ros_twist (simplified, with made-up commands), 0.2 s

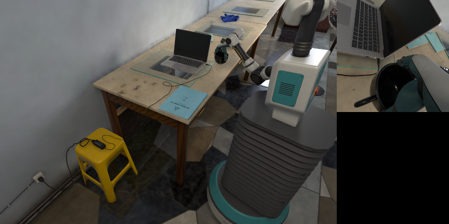R 584 -397 903, 0 0 -100, 94 -34 0, 96, tips 14 -8 123, 21 106 123, 4 102 126, -13 101 122, -28 99 105. Base. Camera -91 938 1579, 52 -56 -65, -74 -67 -2

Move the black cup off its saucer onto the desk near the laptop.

twist: {linear: {x: 0.002, y: -0.004, z: -0.005}, angular: {x: 0.00, y: 0.00, z: 0.00}}
gripper: {position: 0.082}
thumb: {thumb_x: 0.000, thumb_y: 0.000, thumb_z: 0.000}
index: {index_x: 0.000, index_y: 0.000, index_z: 0.000}
middle: {middle_x: 0.000, middle_y: 0.000, middle_z: 0.000}
ring: {ring_x: 0.000, ring_y: 0.000, ring_z: 0.000}
little: {little_x: 0.000, little_y: 0.000, little_z: 0.000}
cmd_vel: {linear: {x: -0.082, y: 0.306}, angular: {z: 0.01}}
